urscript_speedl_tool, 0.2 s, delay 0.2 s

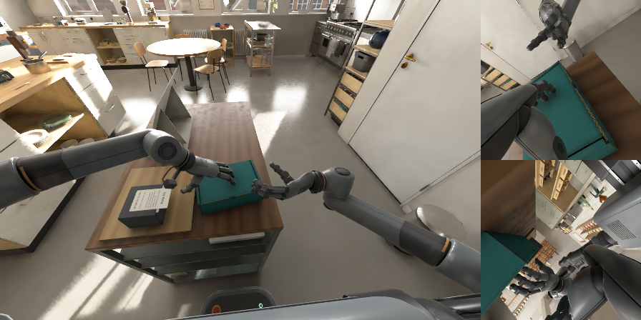R 79 407 313, -82 -3 57, -57 0 -82, 96, tips 17 -10 123, 29 103 124, 6 104 125, -18 103 121. L -109 472 317, -9 100 -1, -94 -9 -33, 96, tips 17 37 106, 32 -130 106, 6 -129 110, -21 -131 104. Base. Camera 1413, 0 72 69, 100 0 0

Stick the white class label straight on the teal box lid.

speedl(in_tool([0.000, 0.000, 0.000, 0.00, 0.00, 0.00]), a=5) # right
rq_move(1) # right
set_thumb([0.000, 0.000, 0.000]) # right
set_index([0.000, 0.000, 0.000]) # right
set_middle([0.000, 0.000, 0.000]) # right
set_ring([0.000, 0.000, 0.000]) # right
speedl(in_tool([-0.004, 0.001, -0.021, 0.02, 0.02, 0.01]), a=5) # left
rq_move(0) # left
set_thumb([0.000, 0.000, 0.000]) # left
set_index([0.000, 0.000, 0.000]) # left
set_middle([0.000, -0.020, -0.019]) # left
set_ring([0.000, 0.000, 0.000]) # left
set_base([0.000, 0.000, 0.00])
